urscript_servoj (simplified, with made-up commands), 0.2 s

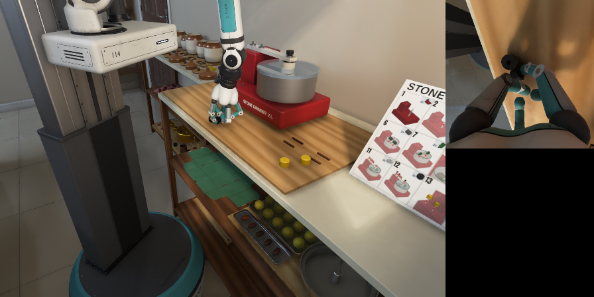R joints -47 51 120 34 20 19, 269 298 871, -25 2 -97, 96 -9 -25, 32, tips 0 18 123, 14 -5 148, 16 22 109, -16 21 108, -14 -5 148. Torso joints 854. Base. Camera 755 -560 1347, -41 75 -53, 88 48 0
servoj([-0.8221, 0.8974, 2.1012, 0.5952, 0.3553, 0.3299])
rq_move(204)
set_thumb([0.000, 0.018, 0.123])
set_index([0.014, -0.005, 0.148])
set_middle([0.016, 0.022, 0.109])
set_ring([-0.016, 0.021, 0.108])
set_little([-0.014, -0.005, 0.148])
set_torso([0.854])
set_base([0.000, 0.000, 0.0000])

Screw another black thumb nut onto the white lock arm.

set_index([0.008, -0.003, 0.147])
set_ring([-0.015, 0.021, 0.108])
set_little([-0.008, -0.002, 0.147])
set_base([0.000, 0.000, 0.0002])
